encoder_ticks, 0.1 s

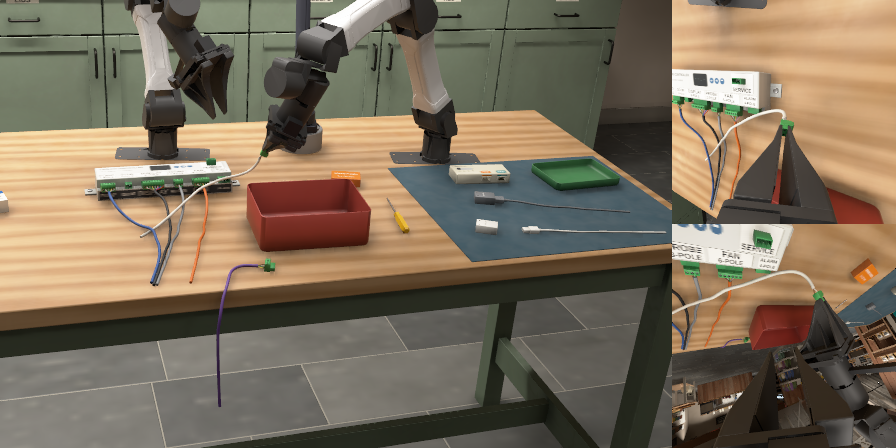R joints 15 -40 129 50 66 -14, 254 -187 168, 48 55 -69, -65 75 15, 26. L joints 51 26 85 54 68 54, 245 -88 94, -14 -43 -89, -2 90 -43, 6. Camera 1971 -198 762, -89 13 -43, 12 99 6
2213,1595,3514,2616,2795,1892,26,2633,2342,3016,2658,2819,2663,6

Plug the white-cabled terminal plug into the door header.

2173,1673,3448,2681,2766,1926,26,2677,2313,3041,2645,2938,2492,0
